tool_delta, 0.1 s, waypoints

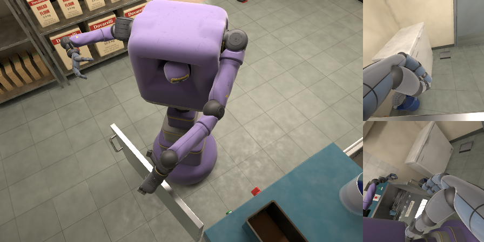R -525 930 949, 93 11 -34, -35 43 -83, 83, tips 17 -11 104, 26 92 107, 7 92 107. L -183 1022 337, -30 94 16, 49 0 87, 0, tips 17 -36 105, 26 -44 106, 7 -44 106. Camera 2065, -2 84 54, 100 3 0

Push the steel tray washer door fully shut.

R500499501500500500500t500500500i500500500m500500500 L491494528501500500500t500497499i500502499m500500500
